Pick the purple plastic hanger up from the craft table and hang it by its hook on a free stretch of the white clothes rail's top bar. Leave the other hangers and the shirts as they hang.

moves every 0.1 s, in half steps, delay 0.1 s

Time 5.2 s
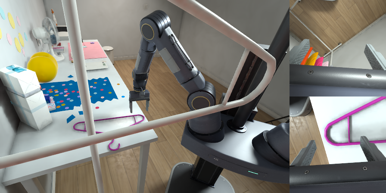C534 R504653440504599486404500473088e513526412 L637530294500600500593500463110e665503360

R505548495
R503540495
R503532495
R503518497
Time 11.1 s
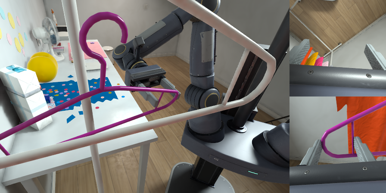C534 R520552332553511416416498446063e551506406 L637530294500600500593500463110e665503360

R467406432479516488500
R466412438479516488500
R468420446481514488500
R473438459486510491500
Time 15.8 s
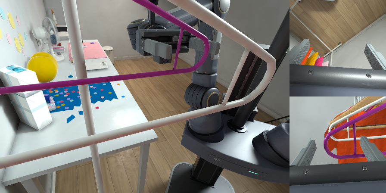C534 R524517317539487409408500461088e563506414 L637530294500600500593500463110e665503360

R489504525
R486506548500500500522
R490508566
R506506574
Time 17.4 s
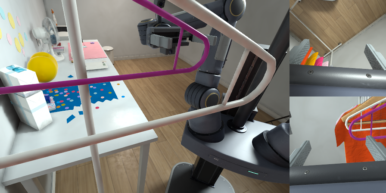C534 R530520340539487409408500461110e579508418 L637530294500600500593500462110e665503360

hold
hold
hold
hold
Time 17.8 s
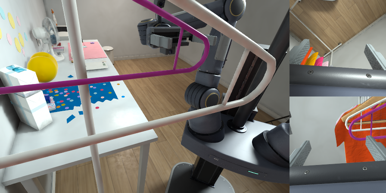C534 R530520340539487409408500461110e579508418 L637530294500600500593500462110e665503360

done
